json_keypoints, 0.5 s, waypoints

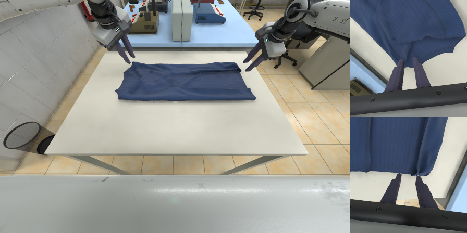R 678 -365 881, 37 1 -93, 92 9 37, 38. L 655 207 932, 37 0 -93, -78 54 -31, 24. Base. Head 0 57. Camera 140 0 1230, 55 0 -84, 0 -100 0
{"right": {"points": [633.3, -366.5, 992.5, 651.0, -367.8, 870.2, 705.1, -362.8, 892.0]}, "left": {"points": [609.9, 207.0, 1043.2, 637.5, 218.9, 925.0, 671.6, 195.1, 938.7]}, "base": [0.0, 0.0, 0.000], "head": [0.000, 0.993]}

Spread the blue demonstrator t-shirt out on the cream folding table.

{"right": {"points": [646.7, -358.7, 956.5, 681.2, -358.9, 837.9, 731.9, -359.1, 867.0]}, "left": {"points": [610.0, 206.9, 1043.2, 637.6, 218.9, 925.0, 671.7, 195.1, 938.6]}}
